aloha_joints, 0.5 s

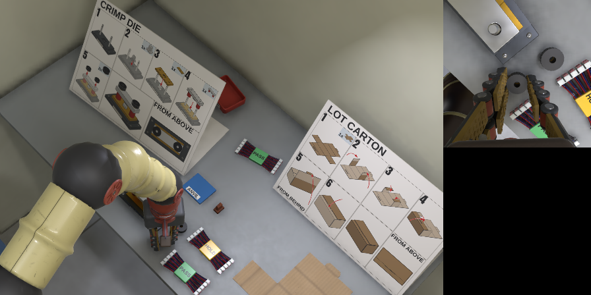R joints 17 26 36 94 1 25 -41, 534 -151 802, -1 1 -100, 40 -92 -1, 27. Torso joints 240. Base. Camera -167 -394 2489, 51 9 -86, 27 -96 6
[0.294, 0.452, 0.629, 1.635, 0.011, 0.429, -0.712, 0.20, 0.240, 0.000, 0.000, 0.000]

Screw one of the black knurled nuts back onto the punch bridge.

[0.289, 0.417, 0.617, 1.652, -0.002, 0.455, -0.829, 0.12, 0.240, 0.000, 0.000, 0.000]
